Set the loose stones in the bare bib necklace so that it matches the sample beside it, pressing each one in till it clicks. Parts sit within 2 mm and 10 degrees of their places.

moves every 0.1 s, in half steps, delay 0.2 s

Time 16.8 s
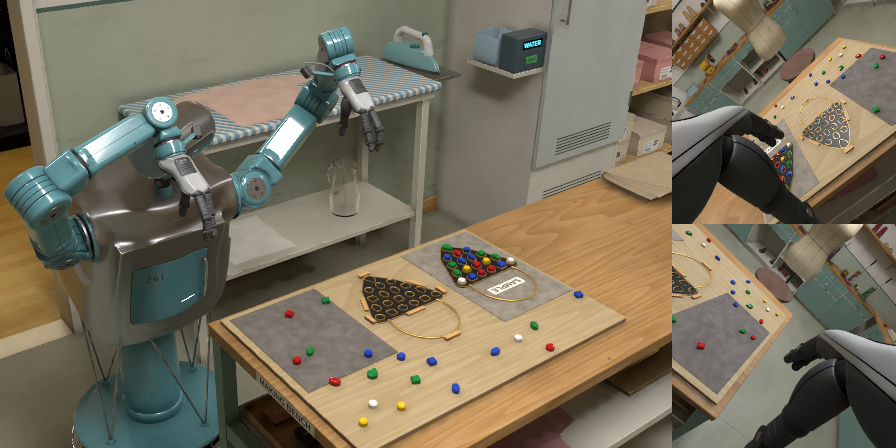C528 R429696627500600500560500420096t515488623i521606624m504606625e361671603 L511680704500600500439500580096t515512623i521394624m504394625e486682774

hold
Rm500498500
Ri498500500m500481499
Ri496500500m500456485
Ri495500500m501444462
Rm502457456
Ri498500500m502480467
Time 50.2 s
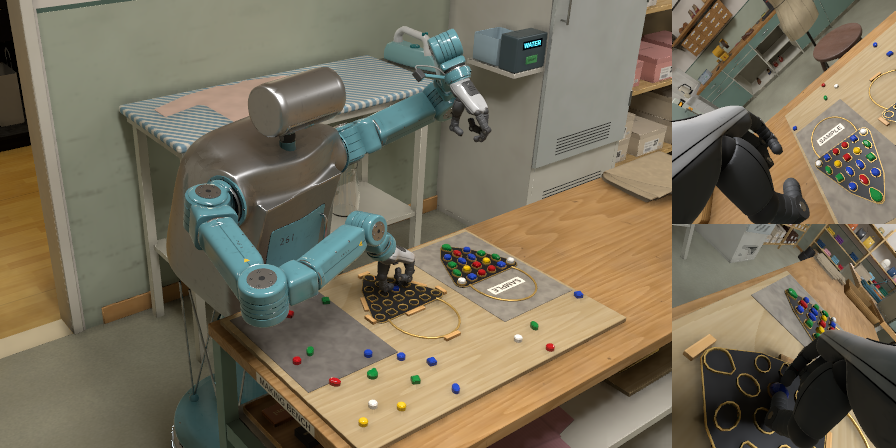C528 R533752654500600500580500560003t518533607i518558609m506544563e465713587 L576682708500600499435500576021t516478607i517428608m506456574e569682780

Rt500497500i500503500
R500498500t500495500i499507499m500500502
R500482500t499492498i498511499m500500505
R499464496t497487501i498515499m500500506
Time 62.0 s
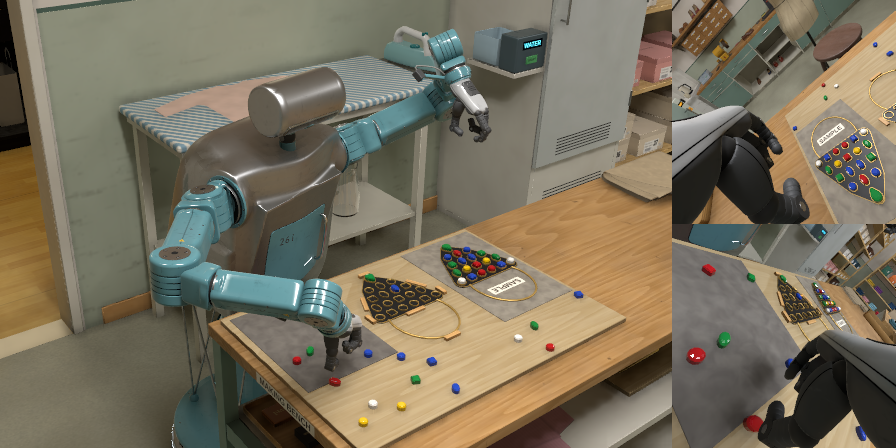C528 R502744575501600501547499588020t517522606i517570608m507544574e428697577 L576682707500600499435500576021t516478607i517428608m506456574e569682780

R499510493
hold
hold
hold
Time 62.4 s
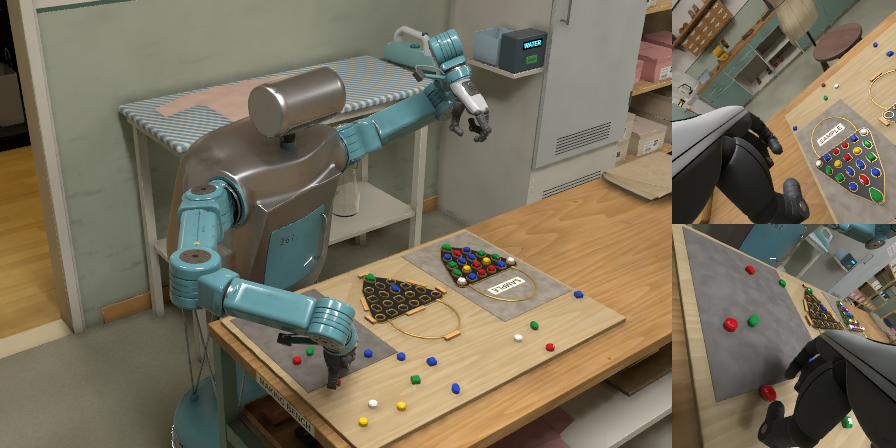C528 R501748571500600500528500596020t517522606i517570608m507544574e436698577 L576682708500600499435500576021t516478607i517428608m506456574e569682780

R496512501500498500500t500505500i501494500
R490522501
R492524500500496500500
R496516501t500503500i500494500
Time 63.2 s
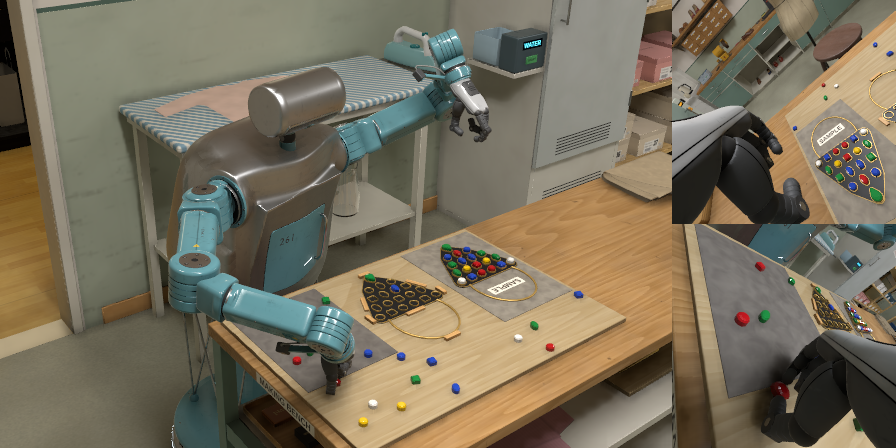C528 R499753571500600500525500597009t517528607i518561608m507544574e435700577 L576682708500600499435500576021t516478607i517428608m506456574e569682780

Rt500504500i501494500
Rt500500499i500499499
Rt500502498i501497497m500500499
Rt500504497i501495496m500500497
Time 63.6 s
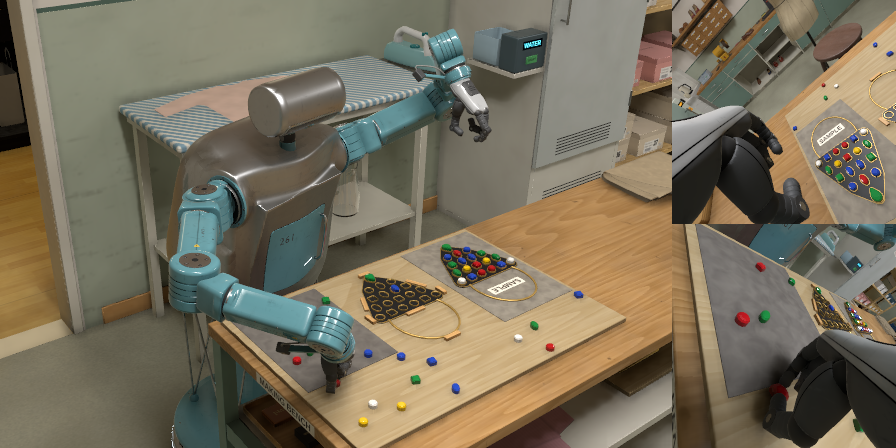C528 R499753571500600500525500597004t518531607i519557610m507544574e435700577 L576682708500600499435500576021t516478607i517428608m506456574e569682780

Rt500505497i501494496
R500490500t500505498m500500497
R500474500m500500497
R507464516500504500500m500500497
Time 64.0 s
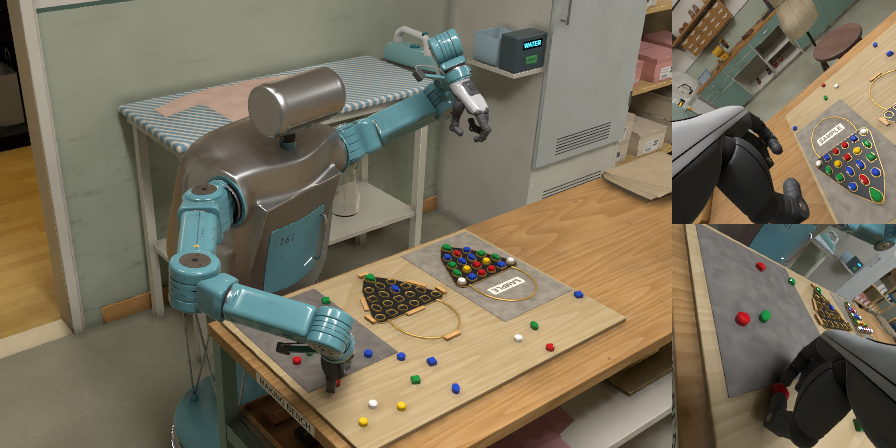C528 R499753571500600500525500597004t518532607i518558609m507544572e435700577 L576682708500600499435500576021t516478607i517428608m506456574e569682780

R513470543500512500500
R522480573500518500500m500500497e470488501
R527488595500522500500e473486501
R531492611500524500500e479490501
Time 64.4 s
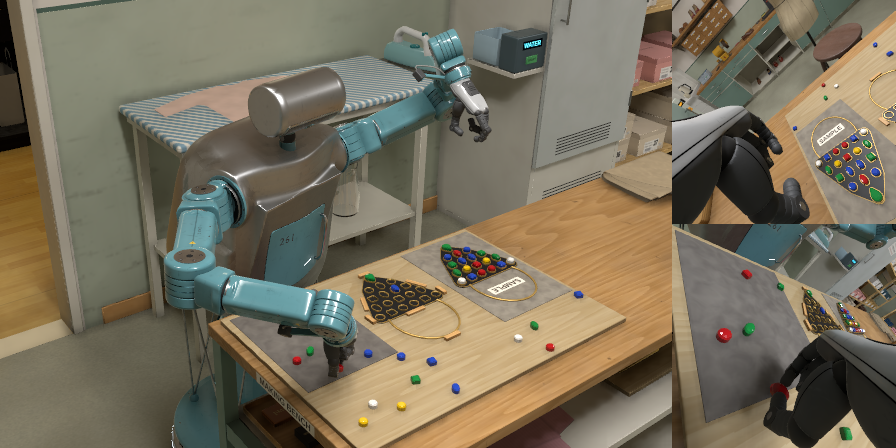C528 R501747577500600500530500595004t518532607i518558609m507544569e433698577 L576682708500600499435500576021t516478607i517428608m506456574e569682780

R532496615501528499500m500500497e490490501
R535498615501528499500
R535498615501528499500
R534500617501528499500m500501498
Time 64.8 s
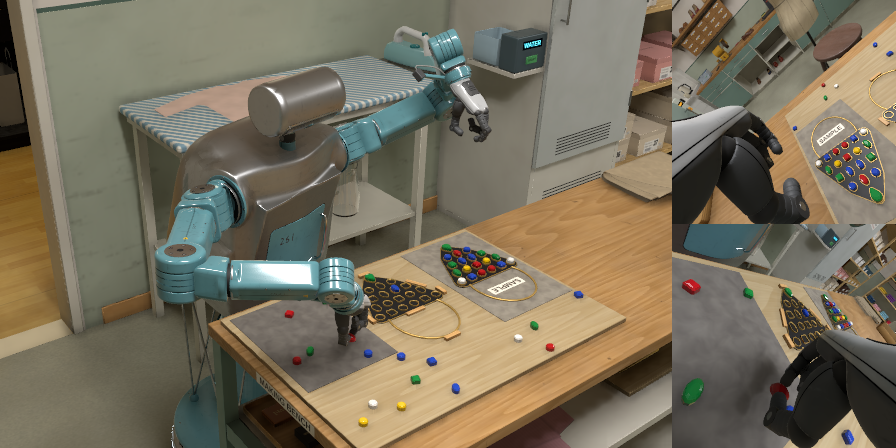C528 R508745599500600499547501588004t518532607i518558609m507544565e429695577 L576682708500600499435500576021t516478607i517428608m506456574e569682780

R532502615501528499500e538474505
R534502614501528499500
R535502615501528499500
R535502615501528499500
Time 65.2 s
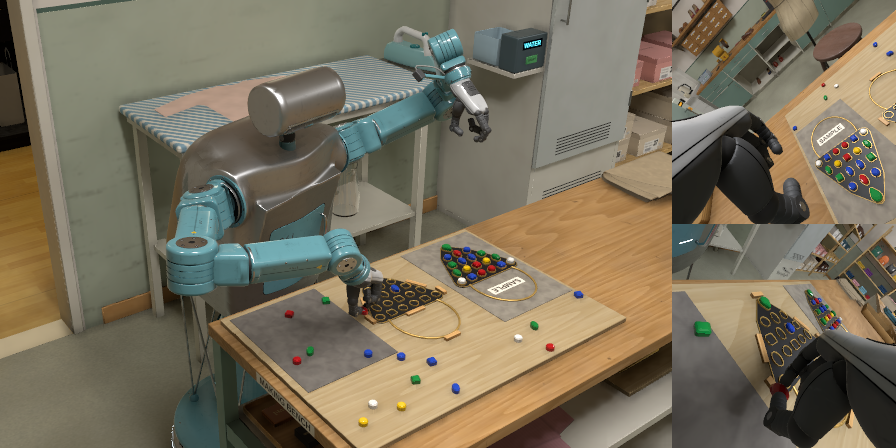C528 R515745624500600499564501577004t518532607i518558609m507545563e435692578 L576682708500600499435500576021t516478607i517428608m506456574e569682780

R534504617501526499500e588450532
R530508607501524499500
R527510590501522499500
R520516561501516499500
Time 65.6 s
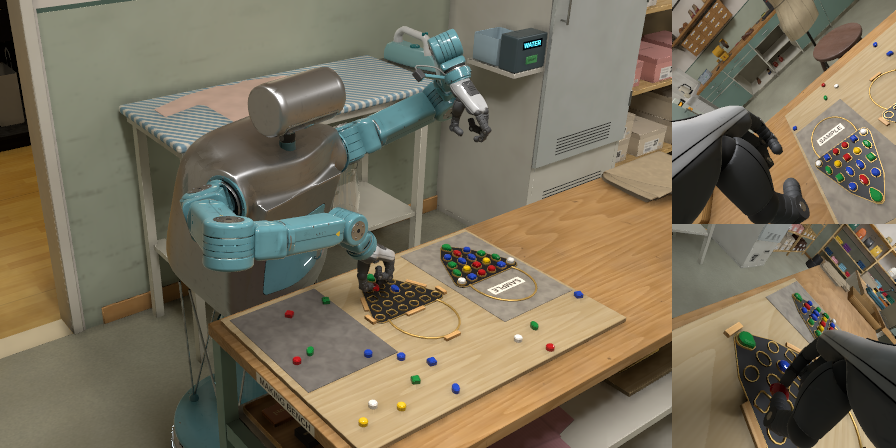C528 R522746648500600499578501563004t518532607i518558609m507545563e451683582 L576682708500600499435500576021t516478607i517428608m506456574e569682780

R509526527
R501526504
hold
R500502500
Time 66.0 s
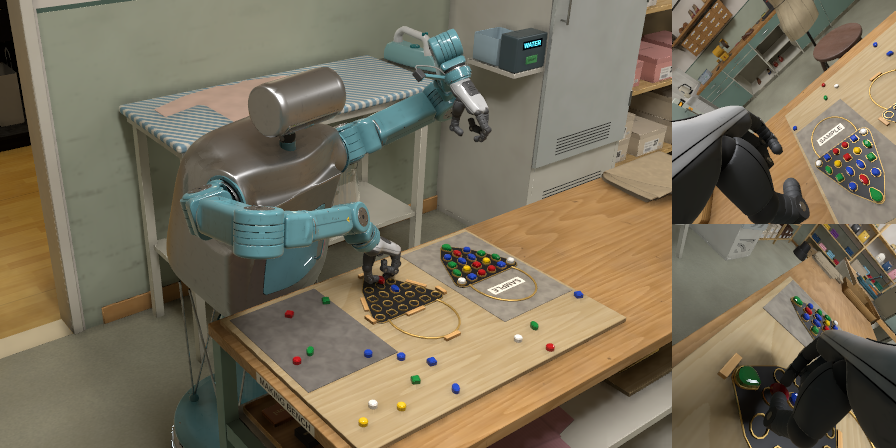C528 R525750658500600500583500556004t518532607i518558609m507545563e464680589 L576682708500600499435500576021t516478607i517428608m506456574e569682780

hold
hold
R500502500500496500500
R499504499500494500500
R499508499
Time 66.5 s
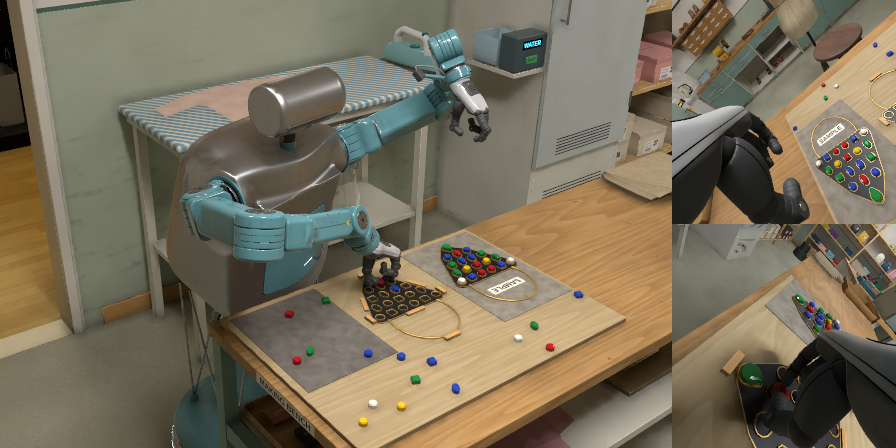C528 R525751658500600500583500556004t518532607i518558609m507545563e464682588 L576682708500600499435500576021t516478607i517428608m506456574e569682780

R500512500
hold
R500506500
hold
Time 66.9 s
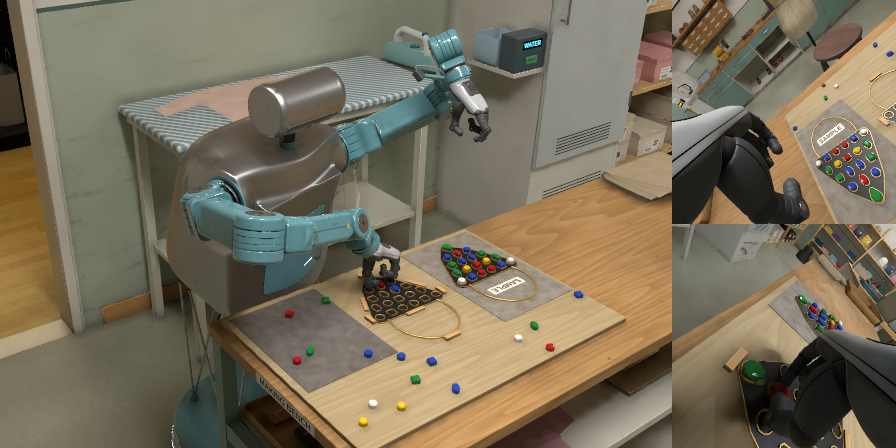C528 R525752658501600500581500558004t518532607i518558609m507545563e464683588 L576682708500600499435500576021t516478607i517428608m506456574e569682780

hold
R499502499t500502499i501496499
R499500499t500500501i500499500
Rt500499500i500501500
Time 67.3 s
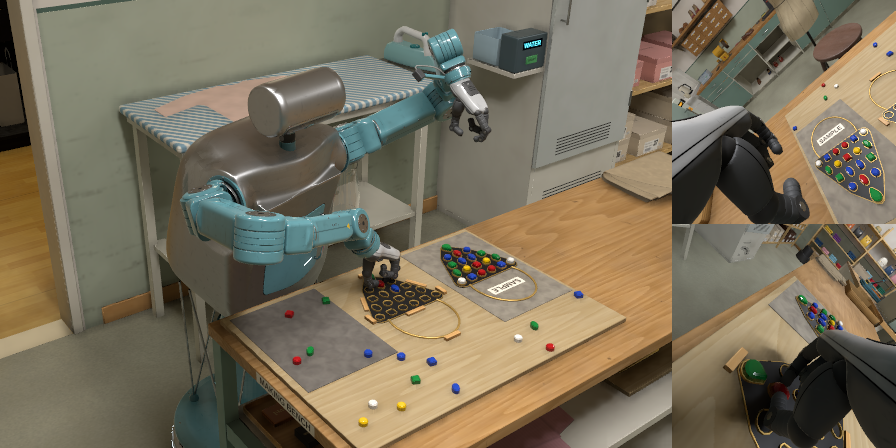C528 R525752658501600500581499558004t518532607i518558608m507545563e464683588 L576682708500600499435500576021t516478607i517428608m506456574e569682780

R500498500t500497500i500502499
R500488500t500496501i500503499
R503478500t500496500i500503500e498480507
R515484510t500499500i499504500m500499504e511480512
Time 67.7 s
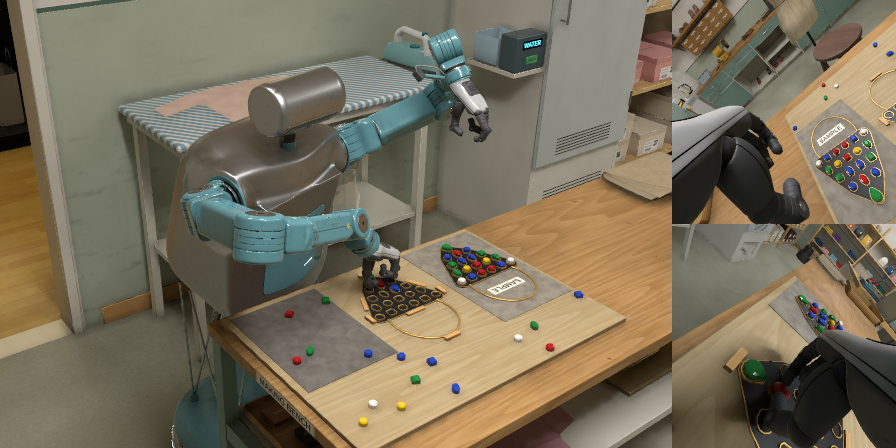C528 R525752658500600500581500558006t518532607i518559609m507545563e464683588 L576682708500600499435500576021t516478607i517428608m506456574e569682780

R524500519t500501499m500498507
R514528514m500498507
R498548504m499500506
R492542500m499500505
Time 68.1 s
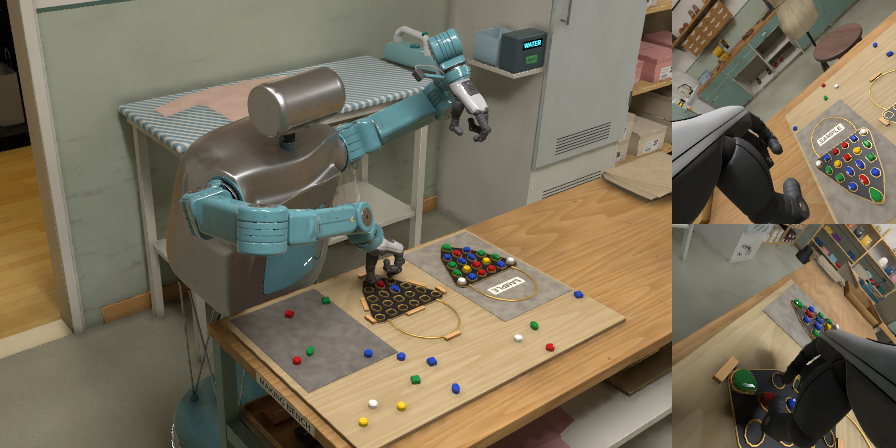C528 R528749660500600500581500558010t518529607i518563608m507544566e466680590 L576682708500600499435500576021t516478607i517428608m506456574e569682780

R497536500
Rt502497507
Rt502496508
Rt503495509
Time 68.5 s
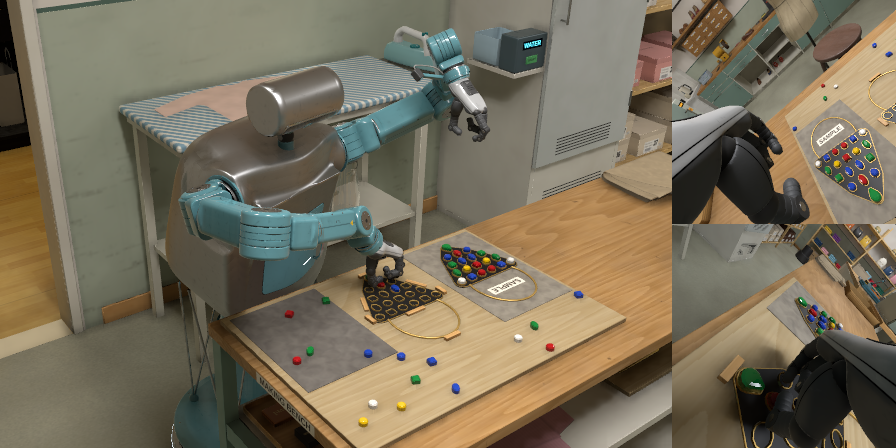C528 R527752660501600500582499558006t516533600i518564608m506543573e467682590 L575682707500600499435501576021t516478607i517428608m506456574e569682780

R503514500t502489508i499506499
R506484500t502484510i499508500
R507462490501506501500t502484508i499507500
R505452470501518499500t502485505e470468495
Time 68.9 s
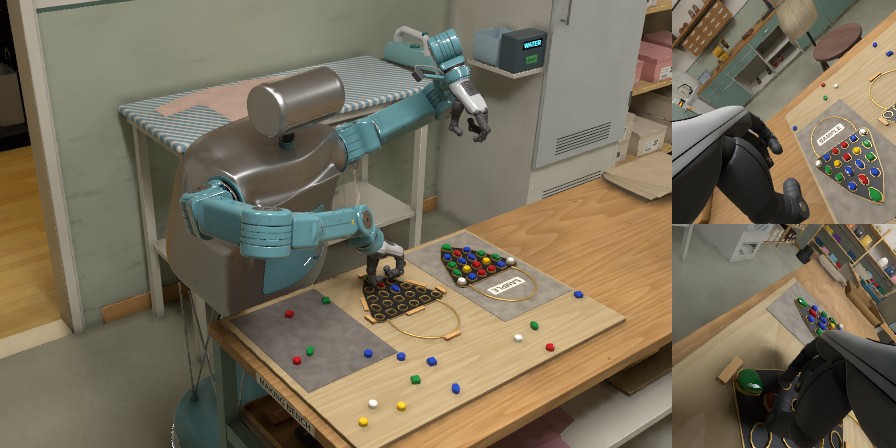C528 R528751661500600499581500558009t517531604i517567608m506543574e467682590 L576682708500600499435500576021t516478607i517428608m506456574e569682780

R501458443501528499500t499499498
R504472417500536500500t499504496
R506482393500542500500t498506496
R506490381500544500500
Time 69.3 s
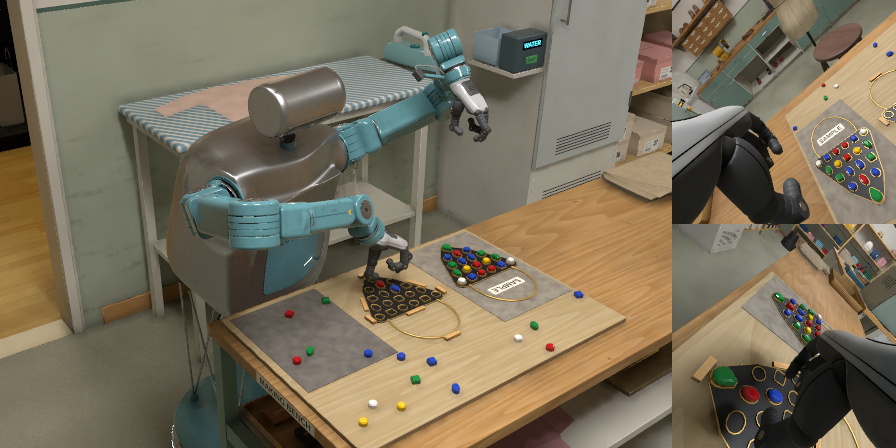C528 R529743652500600500589500546026t518517609i517572608m506543574e462677589 L576682708500600499435501576021t516478607i517428608m506456574e569682780

R506494376500546500500e438506479
R505498374499546501500t500501500e445506483
R505500374499546501500e455508488
R506506373500546500500e462512489
